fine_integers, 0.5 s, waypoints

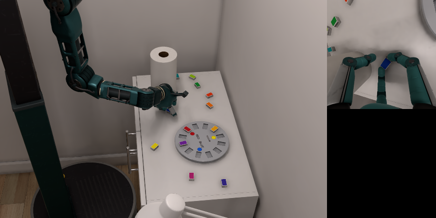R 433 -86 24, 39 23 -89, -75 -48 -45, 33, tips 0 -24 153, 22 13 153, -22 13 153. Base. Camera -79 -1288 1255, 27 67 -69, 93 -37 0
43294,-8638,2423,-23786,13147,-3220,3325,0,-2375,15265,2205,1273,15320,-2214,1278,15343,0,0,0

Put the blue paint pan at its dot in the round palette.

43612,-12171,5481,-22947,15631,-3784,1800,0,-2405,15275,1899,1070,15211,-1954,1122,15234,-12,0,-2
